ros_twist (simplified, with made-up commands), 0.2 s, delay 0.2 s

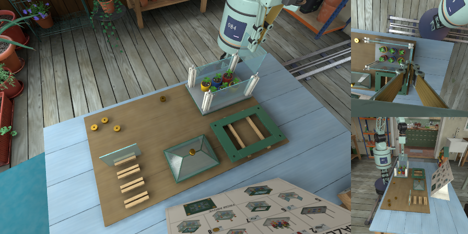R 481 234 239, 0 0 -100, -90 43 0, 1. Base. Camera 1099 393 680, -37 -34 -86, -66 75 -1

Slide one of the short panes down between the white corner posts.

twist: {linear: {x: 0.000, y: 0.004, z: -0.114}, angular: {x: 0.00, y: 0.00, z: 0.00}}
gripper: {position: 0.000}
cmd_vel: {linear: {x: 0.000, y: 0.000}, angular: {z: 0.00}}
